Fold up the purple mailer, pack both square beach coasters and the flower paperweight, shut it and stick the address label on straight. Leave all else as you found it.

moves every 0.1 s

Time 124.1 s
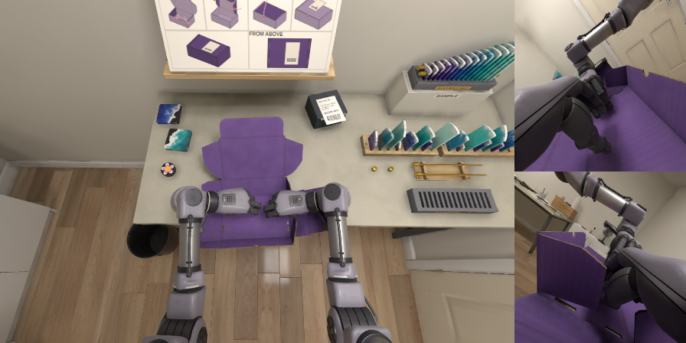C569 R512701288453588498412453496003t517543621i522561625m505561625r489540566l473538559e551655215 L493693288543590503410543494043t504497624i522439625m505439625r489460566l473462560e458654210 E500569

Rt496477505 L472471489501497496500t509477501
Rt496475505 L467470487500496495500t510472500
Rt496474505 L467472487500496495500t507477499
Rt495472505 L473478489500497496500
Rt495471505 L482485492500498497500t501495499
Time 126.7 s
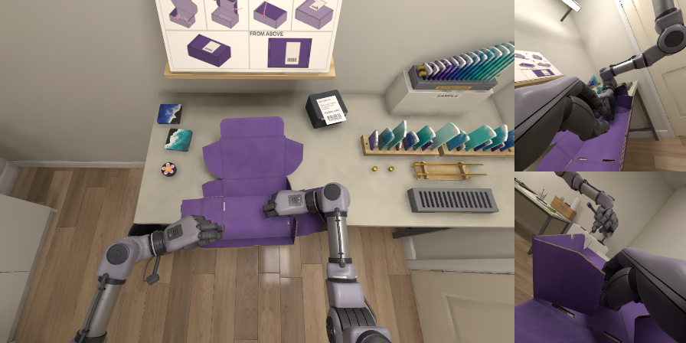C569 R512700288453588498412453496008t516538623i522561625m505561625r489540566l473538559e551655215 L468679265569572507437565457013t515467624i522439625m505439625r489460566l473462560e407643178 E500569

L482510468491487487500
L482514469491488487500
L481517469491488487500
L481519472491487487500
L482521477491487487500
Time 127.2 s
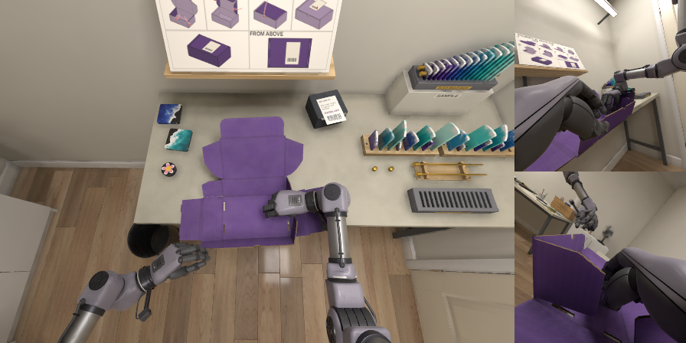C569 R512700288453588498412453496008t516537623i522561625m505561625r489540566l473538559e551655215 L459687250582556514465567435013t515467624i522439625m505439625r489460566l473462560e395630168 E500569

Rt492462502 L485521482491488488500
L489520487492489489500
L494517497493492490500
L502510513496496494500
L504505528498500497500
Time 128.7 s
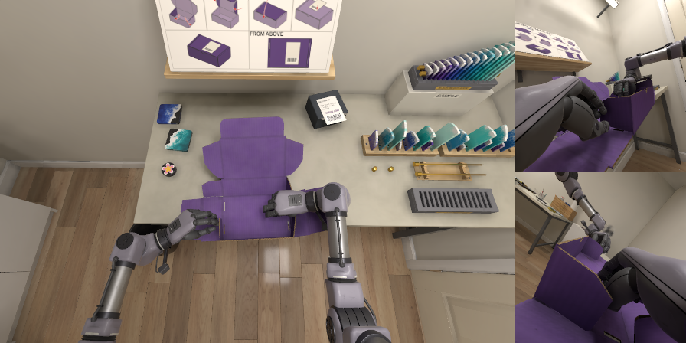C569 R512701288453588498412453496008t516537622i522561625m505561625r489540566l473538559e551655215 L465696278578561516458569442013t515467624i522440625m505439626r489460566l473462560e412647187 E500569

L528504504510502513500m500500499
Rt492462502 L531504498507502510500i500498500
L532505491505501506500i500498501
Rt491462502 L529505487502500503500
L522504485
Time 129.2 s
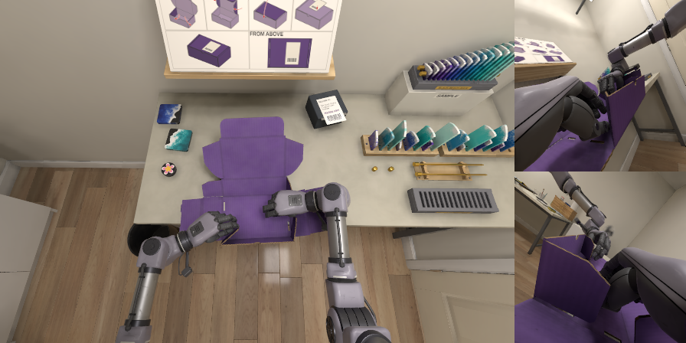C569 R512701288453588498412453496008t516538622i522561625m505561625r489540566l473538559e551655215 L480699276570569521448568449014t514467624i522438626m505439625r489460566l473462560e429651183 E500569

L514502489500500500500
hold
L494499503t501500500i500501499
L481497511
L469496514498500497500
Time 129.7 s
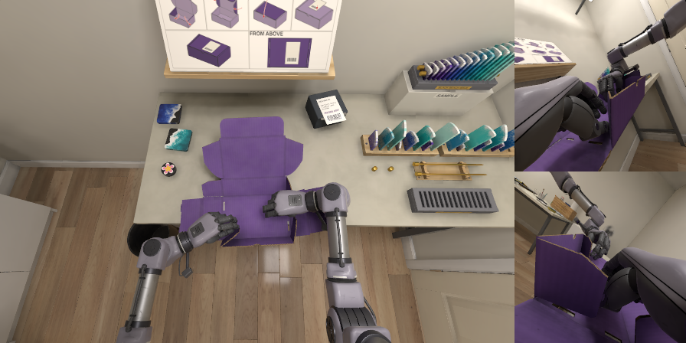C569 R512701288453588498412453496008t516538622i522561625m505561625r489540566l473538559e551655215 L478698277570568521448569449013t515467624i522438625m505439625r489460566l473462560e429651182 E500569

L459495511495499494500
L453495506492498491500
L453496501490498488500i499506499
L453496504489497487500i499509498
L453494512490496488500i499507498
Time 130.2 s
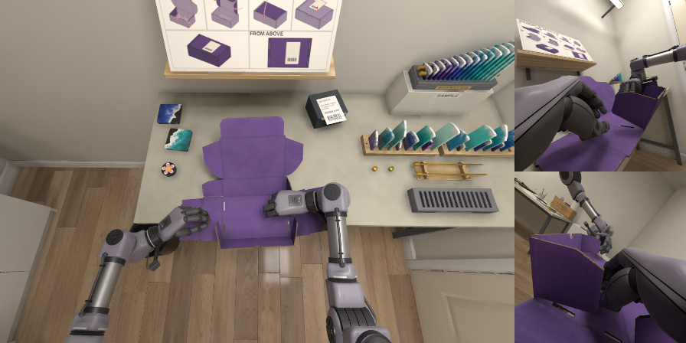C569 R512701288453588498412453496008t516538622i522561625m505561625r489540566l473538559e551655215 L455695281581557514463568437012t515467624i522440625m505439625r489460566l473462560e407646190 E500569

L465493516493496491500i500501500
L482496509
L496500502i500498501
hold
Rt492462503
hold
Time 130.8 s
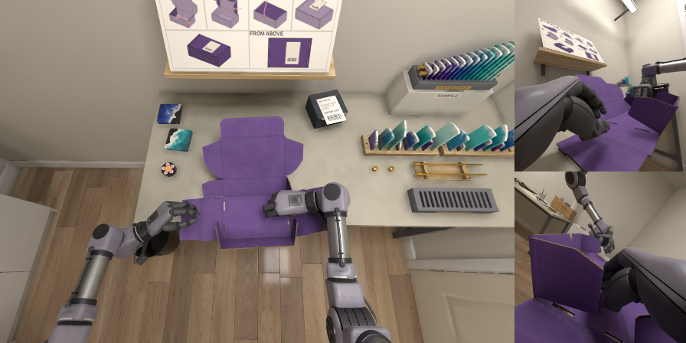C569 R512701288453588498412453496008t516538622i522561625m505561625r489540566l473538559e551655215 L448693284584553514469567433013t515467624i522439625m505439625r489460566l473462560e401644195 E500569

hold
L501500499
hold
hold
hold
L486498512497498497500
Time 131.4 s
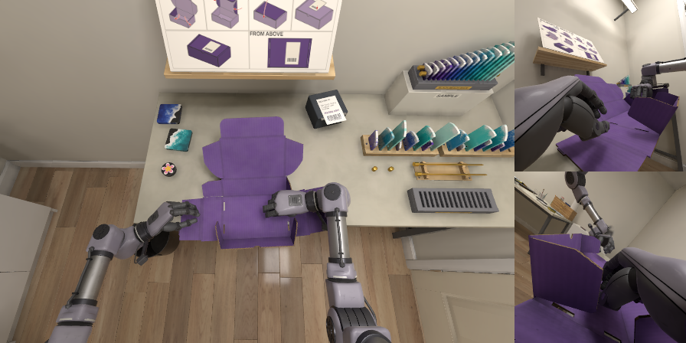C569 R512701288453588498412453496008t516538623i522561625m505561625r489540566l473538559e551655215 L448693284584552514469567433013t515467624i522439625m505439625r489460566l473462560e401644195 E500569

L475496526495496494500
L477497540495495494500
L489501545496495495500
Rt492462502 L499503549497495497500
L502504551498495498500
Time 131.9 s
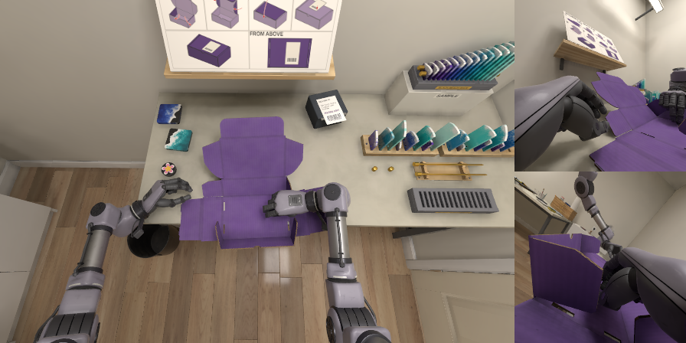C569 R512700288453588498412453496008t516538623i522561625m505561625r489540566l473538559e551655215 L441693307587546517481564426013t515467624i522439625m505439625r489460566l473462560e403645213 E500569

Rt492462502 L504504550498495499500
L507504547499496499500
L515503537499496499500
Rt492463502 L523503523
L528503501499499500500
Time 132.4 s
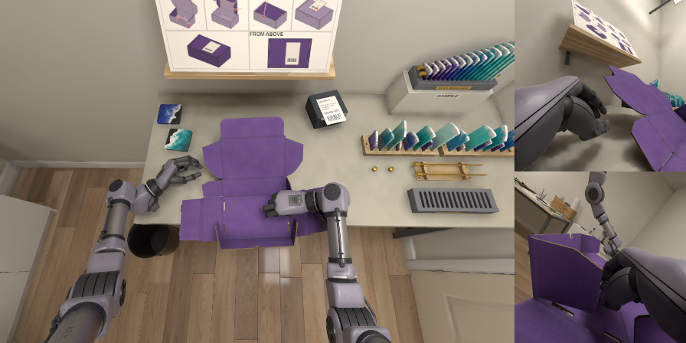C569 R512701288453588498412453496008t516538623i522561625m505561625r489540566l473538559e551655215 L449694326587544521487563424013t515467624i522439625m505439625r489460566l473462560e413645233 E500569

L526501485499501500500
L517501471499502500500
L508500466500504500500
L503498463501505500500
Rt492462502 L504496464501507501500
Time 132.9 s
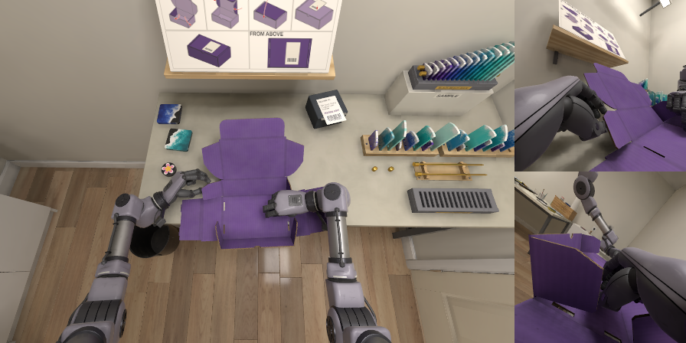C569 R512701288453588498412453496008t516538622i522561625m505561625r489540566l473538559e551655215 L455694310588544516482563424013t515467624i522439625m505439625r489460566l473462560e414649218 E500569

L508495467503508503500
Rt492461502 L511495473505508506500
Rt492462503 L513496478509506510500
L515498481511505513500
L518500484512504514500
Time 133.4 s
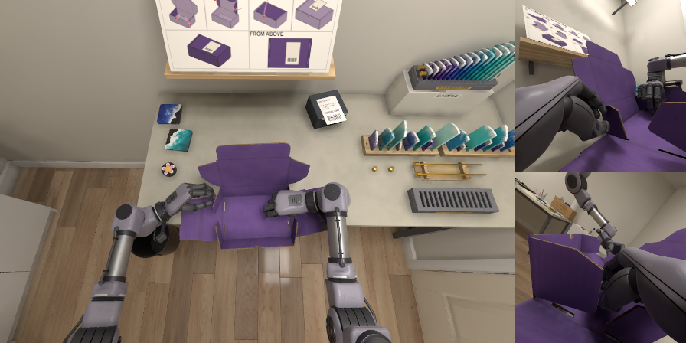C569 R512701288453588498412453496008t516537622i522561625m505561625r489540566l473538559e551655215 L461692298581556513463568436013t515467624i522439625m505439625r489460566l473462560e413650206 E500569

Rt492463503 L521501487512503514500
L526502492511503513500
L530503496509502511500
Rt492462502 L532506503506501508500
Rt491462502 L530508508504501504500
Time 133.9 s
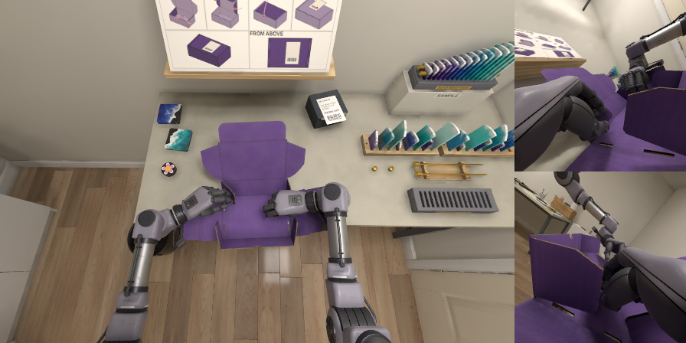C569 R512701288453588498412453496008t516538622i522561625m505561625r489540566l473538559e551655215 L475695296570568521448569449012t515467624i522439625m505440625r489460566l473462560e426653199 E500569

L524509512
L517509511m500499501
L510507509
L505505506
L500501501
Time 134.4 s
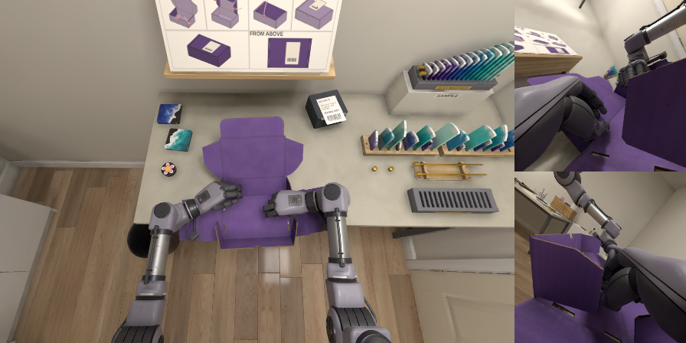C569 R512701288453588498412453496008t516538622i522561625m505561625r489540566l473538559e551655215 L482698301570568521448569450013t515467624i522439625m505439625r489460566l473462560e435655206 E500569

Rt492461502 L495498495
L486493489
L477490486499500499500
L466489487496499496500
L459491491494499493500
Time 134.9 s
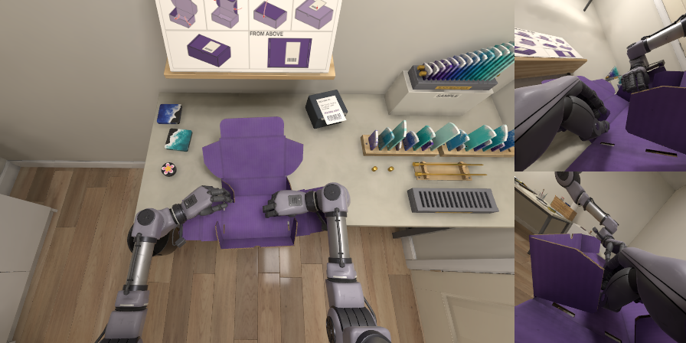C569 R512701288453588498412453496008t516538622i522561625m505561625r489540566l473538559e551655215 L471694296572567519451569447013t515467624i522439625m505439625r489460566l473462560e425653200 E500569

L456494493493499491500
L457495493494500491500
Rt492462503 L464494484498502494500
L471492475502504498500
L480494475504504500500
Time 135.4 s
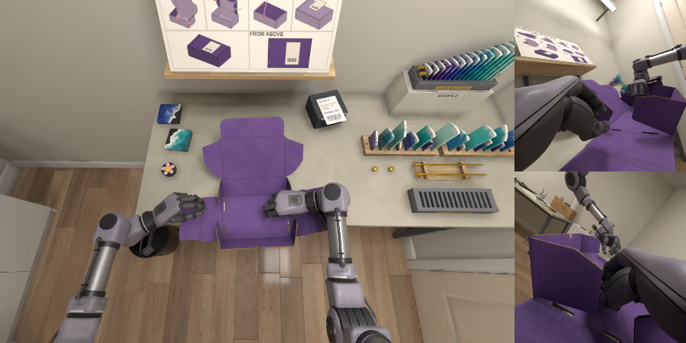C569 R512701288453588498412453496008t516538623i522561625m505561625r489540566l473538559e551655215 L452690288579560514455571445013t515467624i522439625m505439625r489460566l473462560e404646198 E500569

L487496482503503501500
L494498491
hold
Rt492462502
hold
Rt492463502 Lt508509501i501493500m500492500
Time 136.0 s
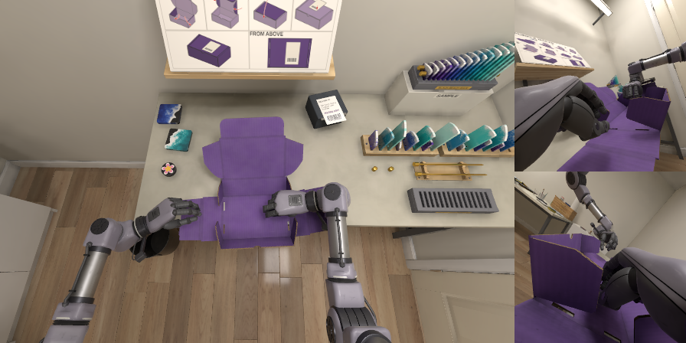C569 R512700288453588498412453496008t516538623i522561625m505561625r489540566l473538559e551655215 L450689285578560514454572448013t515467624i522439625m505439625r489460566l473462560e400643196 E500569

Lt511525500m500492499
Lt511532501i501485502m500488502
Rt492463502 Lt512530499i501485502m500485503
Lt514521497i501485501m500485503
Lt515518495i501485500m500485502
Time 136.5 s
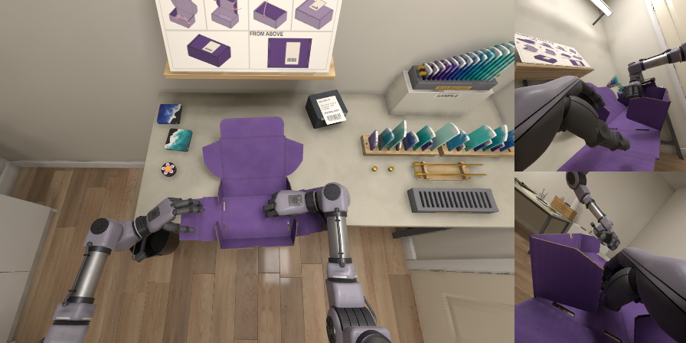C569 R512701288453588498412453496008t516538622i522561625m505561625r489540566l473538559e551655215 L450689285578560514454572448072t535505624i524419627m505418628r489460566l473462560e400643196 E500569

Lt513516493i501485499m500485501
Lt508514493i501485498m500485500
Li501485497m500484499
Rt492462503 Lt501504498i501485496m500484498
Li501486495m500485497
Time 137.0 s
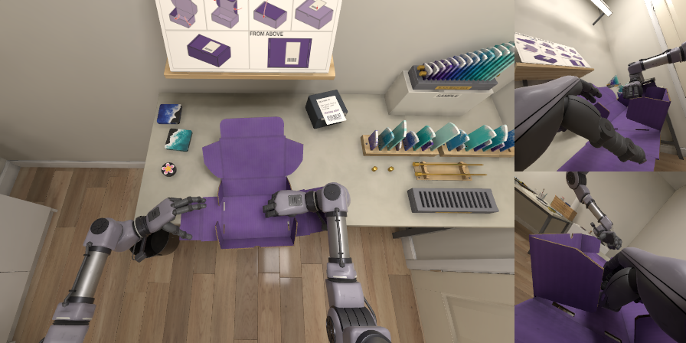C569 R512701288453588498412453496008t516538622i522561625m505561625r489540566l473538559e551655215 L450689285578560514454572448096t546522616i526395624m505393628r489460566l473462560e400643196 E500569

Lt500500501i501486495m500485496
Rt492461502 Lt500501500i501486494m500485495
Rt492461502 L500500500i501487493m500485494
L501500501497499499500m500485493
L502501503493498498500i501494496m500486492
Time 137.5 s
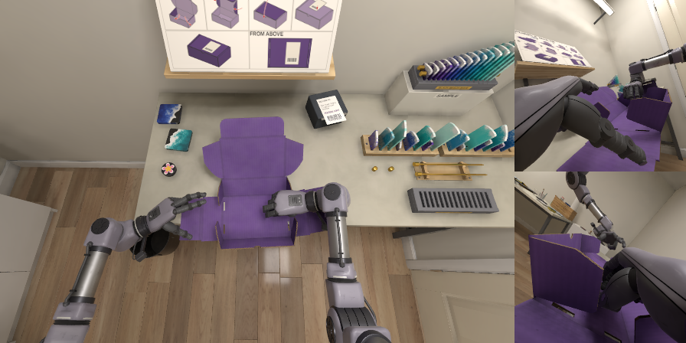C569 R512701288453588498412453496008t516537622i522561625m505561625r489540566l473538559e551655215 L450689285579560513455571445096t546522616i528378616m505370619r489460566l473462560e400643196 E500569

L503502505487496497500i501494496m500489494
L504502507483495497500m500493496
L505502508482494496500i500496497
L505503508482494496500
L505503508482494496500
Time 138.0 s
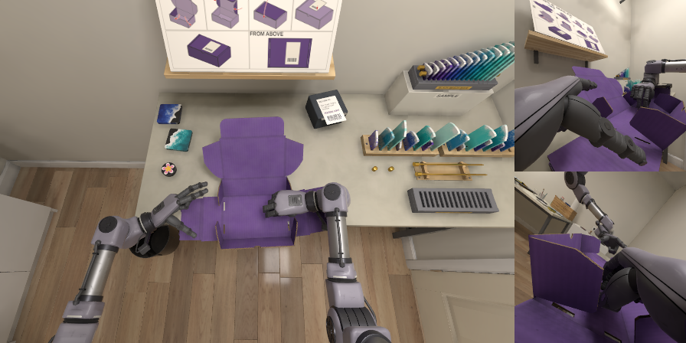C569 R512701288453588498412453496008t516537622i522561625m505561625r489540566l473538559e551655215 L453690288582557503465553423096t546523616i528373613m505361614r489460566l473462560e403645196 E500569

L505502508482494496500i500498498
L505503507482494496500
L504503507481494496500
L504503508481494496500i500496497
L505503508482494496500
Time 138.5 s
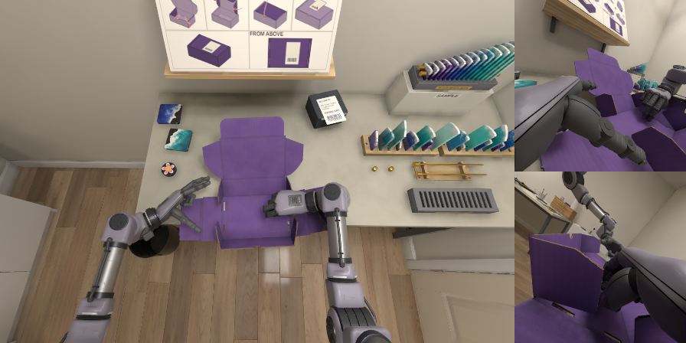C569 R512701288453588498412453496008t516537622i522561625m505561625r489540566l473538559e551655215 L455691293586550493478526406096t546523616i528373613m505361614r489460566l473462560e408647197 E500569

L505503507482494497500
L505503507482495497500i500499499
L504503507482495496500
L505503507482494496500i500499499
L505503507482494496500
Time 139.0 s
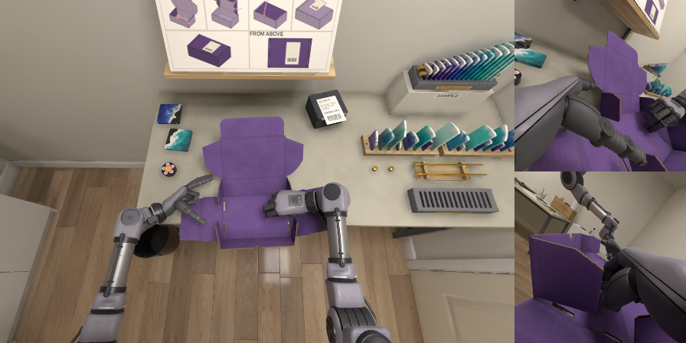C569 R512701288453588498412453496008t516537622i522561625m505561625r489540566l473538559e551655215 L458693296590541487488495401096t546523616i528373613m505361614r489460566l473462560e414650199 E500569

L505503507482494496500
L504503507482494496500
L506503506482494496500
L511503505486496497500
L517502503490497498500
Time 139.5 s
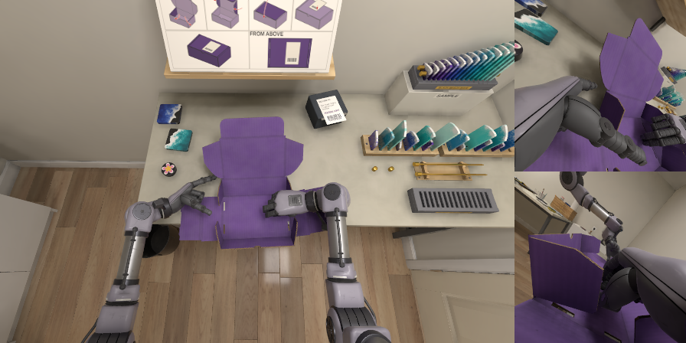C569 R512701288453588498412453496008t516537622i522561625m505561625r489540566l473538559e551655215 L463693300594530485496467406096t546523616i528373613m505361614r489460566l473462560e421652203 E500569

L524501500494498499500
L527500497
L521500491501500499500
L511499484503499497500
L505498480505498493500i501495496
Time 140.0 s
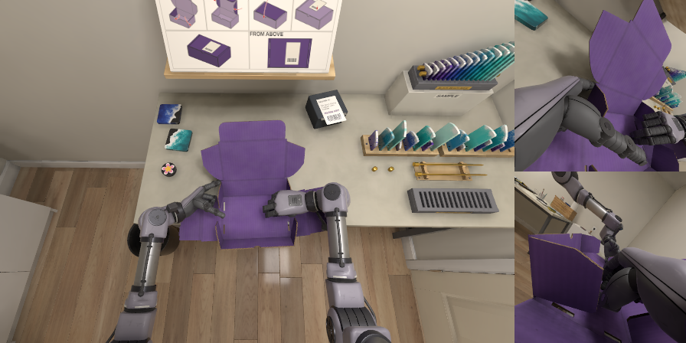C569 R512701288453588498412453496008t516537622i522561625m505561625r489540566l473538559e551655215 L472693296596527487497467406096t546523616i528372612m505361614r489460566l473462560e430654199 E500569

L503496479508497489500i501495496
L503496481509496486500i501495496
L502497484508496485500i501495495
L502499491506496485500i500497497
L502500496504497487500i500499499
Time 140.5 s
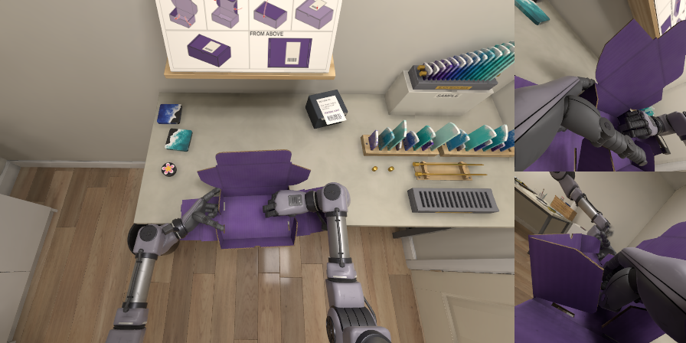C569 R512701288453588498412453496008t516537622i522561625m505561625r489540566l473538559e551655215 L474691289600504496497480402096t546523616i529365606m505361614r489460566l473462560e426652191 E500569

L501503500
L500507499500500497500
Rt492462503 L500510499i500498498
L500511498
L500511498
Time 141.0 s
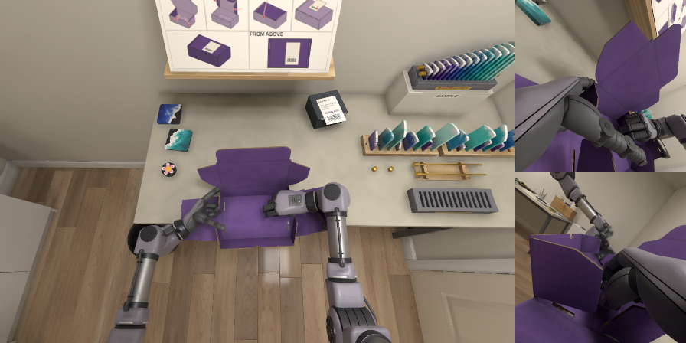C569 R512701288453588498412453496008t516538623i522561625m505561625r489540566l473538559e551655215 L474691289600504499499482402096t546523616i529365606m505361614r489460566l473463559e426652192 E500569

hold
hold
Rt492462502
R500511497t492460501i500503500m500503500
R500508497t493457500i501506500m500506500
R500503497t494454499i501509500m500509500
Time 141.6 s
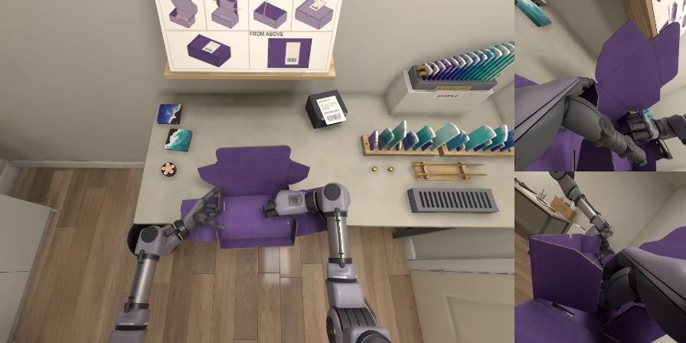C569 R511700288453588498412453497012t516536623i522563625m505564625r489540566l473538559e551655215 L474691290600505499500482402096t546523616i529364606m505361614r489460566l473463559e426652191 E500569

R501496498t495453499i501511500m500511500
R503489498t496454498i501511500m500511500
R503481496500502500500t498460496i501510500m500511500
R501473493500505501500t500474496m500507500
R498463488500508503500t502500500
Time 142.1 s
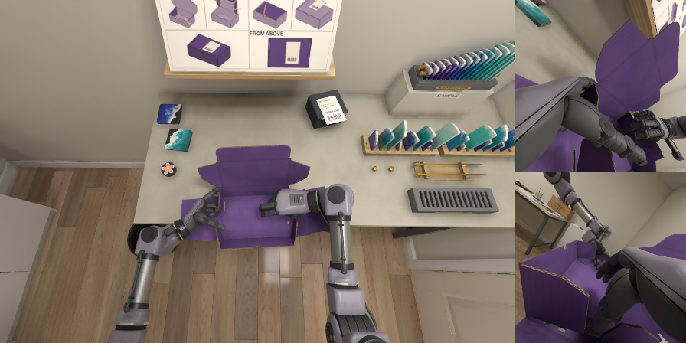C569 R512692286453588499412453499077t512487621i523579625m505580625r489540566l473538559e550655211 L474691290600504499500482402096t546523616i529364605m505361614r489460566l473463559e426652191 E500569

R496458482500511504500t503519503
R496469469500512505500t502522503i500501500
R497480457501512506500t502518501
R498491449501511507500t501510500
R499498449501510507500
